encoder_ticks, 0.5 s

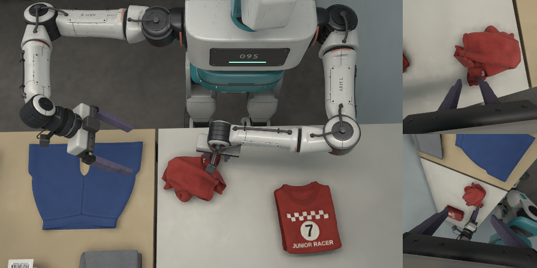R joints 75 95 -60 109 132 -84 -84, 367 -330 279, 14 64 -75, -96 -11 -27, 128. L joints 90 0 -101 98 89 -79 -90, 336 -73 66, 0 0 -100, -15 -99 0, 49. Torso joints 343. Base. Camera 621 -116 1246, -29 -1 -96, 0 100 -1
2902,3127,1367,3285,3552,1097,1088,128,3073,2045,895,3162,3057,1149,1022,49,343,0,0,2048

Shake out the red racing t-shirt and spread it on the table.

2901,3126,1367,3283,3552,1097,1088,128,3011,2031,844,3127,2997,1193,1017,46,343,0,0,2048
